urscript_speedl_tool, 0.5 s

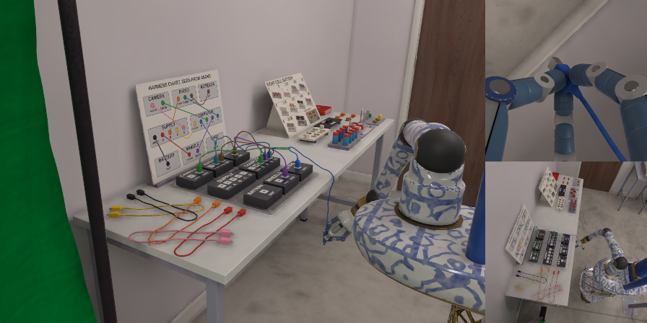R 344 836 1402, -64 75 15, -75 -66 9, 9, tips 0 -9 144, 13 5 146, -13 5 146. Base. Camera 1375, 0 34 94, 100 0 0

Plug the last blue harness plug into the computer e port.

speedl(in_tool([0.001, -0.001, -0.007, 0.00, 0.00, 0.00]), a=5)
rq_move(255)
set_thumb([0.000, -0.001, 0.002])
set_index([-0.002, 0.001, 0.000])
set_middle([0.000, 0.002, 0.000])
set_base([0.000, 0.000, 0.000])
